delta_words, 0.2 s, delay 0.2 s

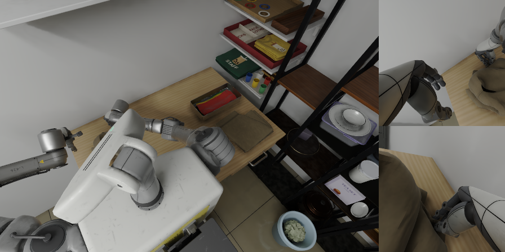R -459 1062 713, 6 100 -2, -93 6 37, 0, tips 17 39 135, 30 54 136, 7 57 137, -11 51 132. L -545 845 463, 0 100 0, 59 0 -81, 49, tips 13 -18 134, 25 -83 135, 6 -84 135, -12 -84 132. Base. Camera 1087, 1 83 56, 100 -2 0

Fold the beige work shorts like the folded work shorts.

R right 3 up 32 away 6 tipaway 0 close 1t504531487i492486494m499489494r500501500 L right 0 open 1t500500500i500500500m500500500r500500500 B500500500
